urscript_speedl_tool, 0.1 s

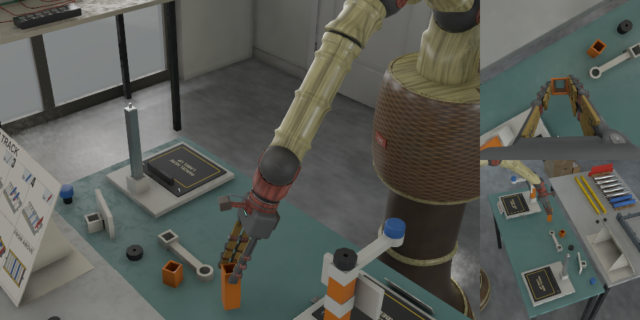R -8 917 966, -34 94 -8, -25 0 97, 35. Base. Camera 1050, 1 55 84, 100 -1 0

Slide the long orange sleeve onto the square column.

speedl(in_tool([0.098, 0.135, -0.143, -0.07, 0.00, 0.16]), a=5)
rq_move(255)
set_base([0.000, 0.000, 0.00])
